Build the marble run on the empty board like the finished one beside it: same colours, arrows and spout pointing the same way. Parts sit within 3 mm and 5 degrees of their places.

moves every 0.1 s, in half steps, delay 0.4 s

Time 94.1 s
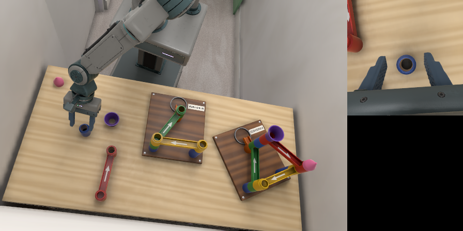C566 R457731330490588453402499520056e519615379

R500548500
R500524500
hold
R500500502
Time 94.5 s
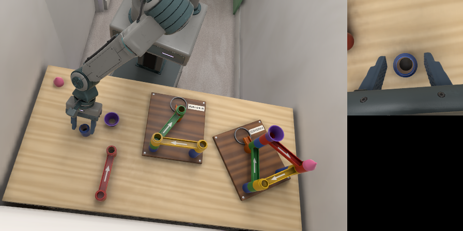C566 R457743330490588454402499520056e518623372

hold
R500500500500500500476
hold
hold
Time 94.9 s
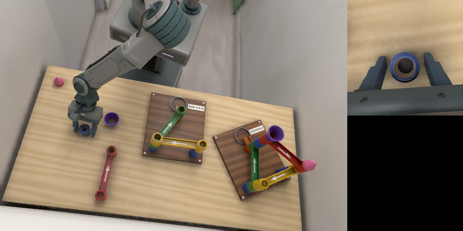C566 R457749330490588454402499519056e519630368

hold
hold
R500500500500500500493
hold
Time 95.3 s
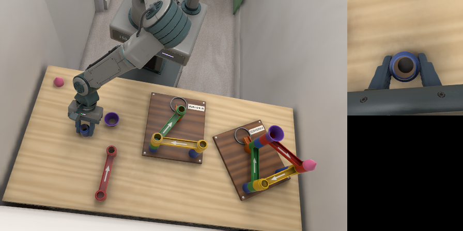C566 R457749330490588454402499519037e519630368

hold
R504474502500500500490
R512446503
R538424504498498500500
R566424506e542424563
R592438507500496500500e554432565
R604456510500494500500e556444565
R607468512500494500500e552452565
